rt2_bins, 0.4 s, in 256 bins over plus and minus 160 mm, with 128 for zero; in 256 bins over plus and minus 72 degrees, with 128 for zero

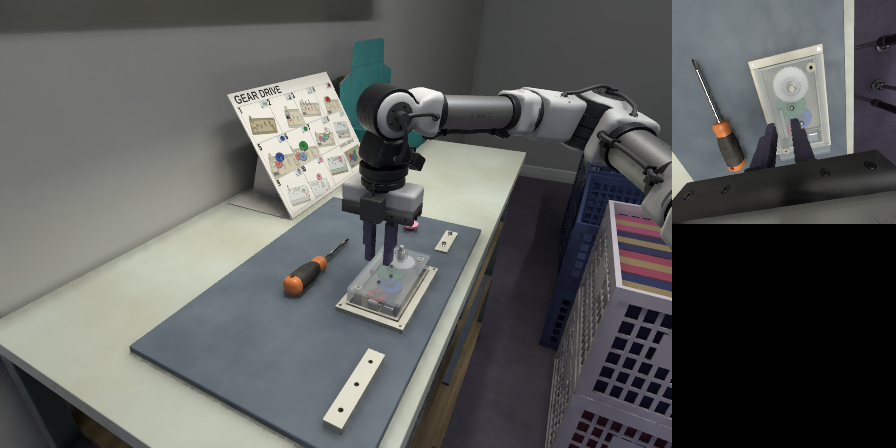R 646 -53 79, 0 0 -100, -100 -5 0, 20. Camera 422 442 418, 46 -75 -47, -85 -52 0

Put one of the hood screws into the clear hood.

0 119 95 146 128 128 156 209
